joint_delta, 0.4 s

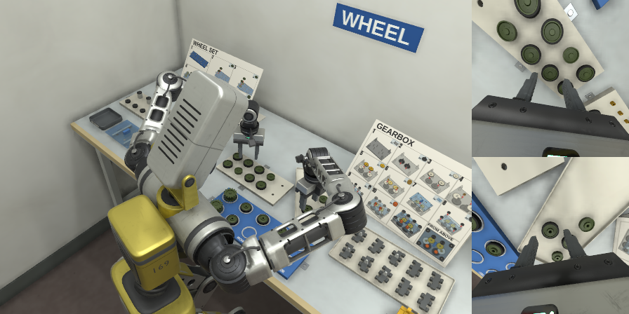R joints 105 17 -115 83 -72 72 -33, 489 -64 53, 0 0 -100, 100 5 0, 52. L joints 113 46 -123 99 104 -73 91, 460 237 63, 0 0 -100, -71 71 0, 49. Torso joints 321. Base. Camera -215 -588 1045, 44 59 -68, 80 -60 0

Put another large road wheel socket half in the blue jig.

R492499496501493490504500
